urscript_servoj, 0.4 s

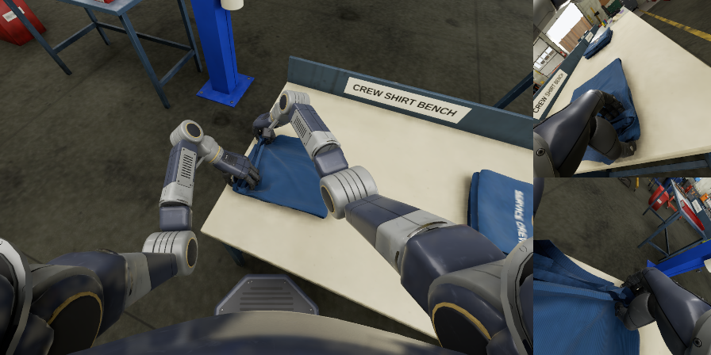R joints -12 53 -10 29 28 -57 -46, 634 2 18, -5 -11 -99, 57 81 -11, 10, tips 17 39 119, 21 63 123, 4 66 123, -12 67 121, -28 69 109. L joints -3 27 6 64 41 -101 -98, 451 80 19, -6 -13 -99, 19 97 -13, 55, tips 15 -10 124, 21 -79 125, 4 -81 125, -12 -82 122, -26 -82 111. Torso joints 641. Base. Head 0 60. Camera 99 0 685, 50 0 -87, 0 -100 0
servoj([-0.2115, 0.9222, -0.1675, 0.5007, 0.4954, -1.0015, -0.8056]) # right
rq_move(228) # right
set_thumb([0.017, 0.039, 0.119]) # right
set_index([0.021, 0.063, 0.123]) # right
set_middle([0.004, 0.066, 0.123]) # right
set_ring([-0.012, 0.067, 0.121]) # right
set_little([-0.028, 0.069, 0.109]) # right
servoj([-0.0575, 0.4701, 0.1052, 1.1187, 0.7166, -1.7678, -1.7107]) # left
rq_move(110) # left
set_thumb([0.015, -0.010, 0.124]) # left
set_index([0.021, -0.079, 0.125]) # left
set_middle([0.004, -0.081, 0.125]) # left
set_ring([-0.012, -0.082, 0.122]) # left
set_little([-0.026, -0.082, 0.111]) # left
set_torso([0.641])
set_base([0.000, 0.000, 0.0000])
set_head([-0.0010, 1.0503])

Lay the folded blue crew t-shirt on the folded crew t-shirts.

servoj([-0.2092, 0.9165, -0.1805, 0.5105, 0.4734, -1.0205, -0.7866]) # right
rq_move(255) # right
set_thumb([0.019, 0.062, 0.110]) # right
set_index([0.020, 0.045, 0.118]) # right
set_middle([0.004, 0.054, 0.121]) # right
set_ring([-0.012, 0.059, 0.122]) # right
set_little([-0.028, 0.062, 0.109]) # right
servoj([-0.0634, 0.4660, 0.1116, 1.1097, 0.7355, -1.7622, -1.7149]) # left
rq_move(145) # left
set_thumb([0.015, -0.018, 0.124]) # left
set_index([0.021, -0.072, 0.125]) # left
set_middle([0.004, -0.074, 0.125]) # left
set_ring([-0.012, -0.074, 0.122]) # left
set_little([-0.027, -0.090, 0.109]) # left
set_base([0.000, 0.000, -0.0001])
